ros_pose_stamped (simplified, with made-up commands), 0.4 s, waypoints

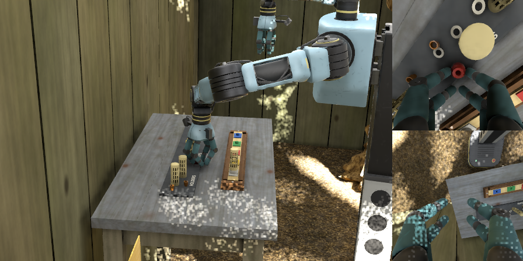R 357 -381 301, 0 0 -100, 0 100 0, 34, tips 19 -25 131, 19 25 131, -19 25 131, -19 -25 131. L 457 116 24, 0 0 -100, -57 -82 0, 22, tips 18 20 131, 19 -18 131, -19 -10 128, -19 9 128. Base. Camera -30 1675 734, 29 -89 -35, -95 -31 1
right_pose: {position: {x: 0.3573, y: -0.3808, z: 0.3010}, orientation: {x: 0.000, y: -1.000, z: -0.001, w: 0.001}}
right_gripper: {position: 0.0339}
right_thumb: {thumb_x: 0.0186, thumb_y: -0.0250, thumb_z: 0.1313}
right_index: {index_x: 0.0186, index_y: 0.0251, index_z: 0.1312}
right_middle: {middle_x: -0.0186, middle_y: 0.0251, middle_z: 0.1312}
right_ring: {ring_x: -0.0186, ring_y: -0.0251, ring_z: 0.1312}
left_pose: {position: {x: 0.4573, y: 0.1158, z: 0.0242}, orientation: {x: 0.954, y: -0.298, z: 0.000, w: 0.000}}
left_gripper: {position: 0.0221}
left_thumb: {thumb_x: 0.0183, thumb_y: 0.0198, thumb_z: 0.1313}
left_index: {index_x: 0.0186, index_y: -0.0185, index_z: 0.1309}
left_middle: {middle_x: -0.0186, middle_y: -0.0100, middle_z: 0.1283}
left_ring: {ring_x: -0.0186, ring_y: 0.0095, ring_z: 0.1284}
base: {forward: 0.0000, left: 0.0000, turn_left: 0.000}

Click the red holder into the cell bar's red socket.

right_pose: {position: {x: 0.3577, y: -0.3803, z: 0.3012}, orientation: {x: 0.000, y: -1.000, z: -0.001, w: 0.000}}
right_gripper: {position: 0.0338}
right_thumb: {thumb_x: 0.0186, thumb_y: -0.0252, thumb_z: 0.1313}
right_index: {index_x: 0.0186, index_y: 0.0251, index_z: 0.1316}
right_middle: {middle_x: -0.0186, middle_y: 0.0251, middle_z: 0.1316}
right_ring: {ring_x: -0.0186, ring_y: -0.0252, ring_z: 0.1316}
left_pose: {position: {x: 0.4311, y: 0.0934, z: 0.0675}, orientation: {x: 0.955, y: -0.297, z: -0.004, w: 0.002}}
left_gripper: {position: 0.0075}
left_thumb: {thumb_x: 0.0183, thumb_y: 0.0144, thumb_z: 0.1303}
left_index: {index_x: 0.0186, index_y: -0.0128, index_z: 0.1291}
left_middle: {middle_x: -0.0186, middle_y: -0.0130, middle_z: 0.1293}
left_ring: {ring_x: -0.0186, ring_y: 0.0125, ring_z: 0.1294}
base: {forward: -0.0001, left: 0.0001, turn_left: 0.000}
